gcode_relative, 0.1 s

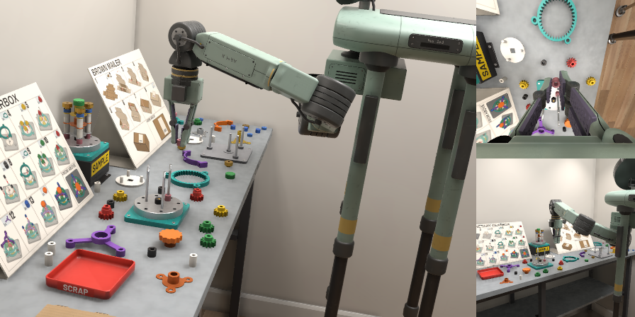R 538 282 158, 0 -1 -100, -100 -3 0, 13. Base. Camera 124 1693 600, 18 -93 -31, -97 -22 10

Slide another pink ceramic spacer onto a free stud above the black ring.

G91 G1 X-2.2 Y24.2 Z-0.9 A0.0 B0.0 C0.0 S9.3
